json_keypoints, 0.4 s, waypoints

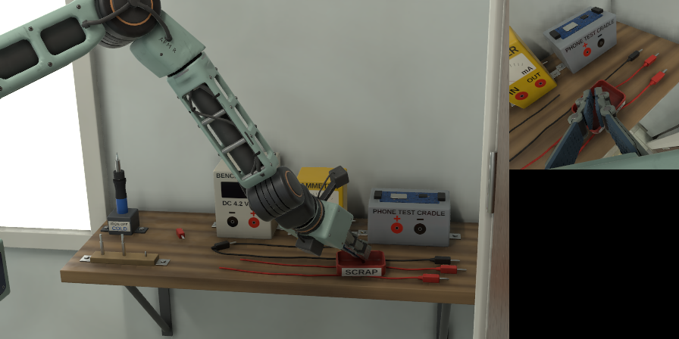R 594 -471 39, 72 -32 -62, -39 -92 2, 6. Base. Camera -754 -712 664, 90 28 -33, 29 -96 -4
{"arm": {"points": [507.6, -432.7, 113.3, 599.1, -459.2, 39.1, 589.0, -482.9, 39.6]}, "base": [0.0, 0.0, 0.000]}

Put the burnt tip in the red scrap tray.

{"arm": {"points": [507.9, -432.8, 113.4, 601.7, -453.6, 39.1, 586.8, -488.6, 39.8]}, "base": [-0.1, 0.1, 0.000]}
